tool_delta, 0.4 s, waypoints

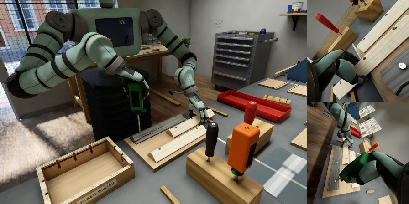R -73 246 577, 0 100 9, 100 0 2, 36, tips 21 16 104, 16 64 105, 3 64 104. L 174 425 690, -1 100 -1, -60 0 80, 42, tips 13 -11 105, 17 -66 105, 4 -66 105. Base. Camera 1251, -2 43 90, 100 5 0

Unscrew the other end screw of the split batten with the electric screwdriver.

R499499508501500499485t495525493i501482496m500494499 L500499500500500500485t502470492i500519496m500512497 B500500500
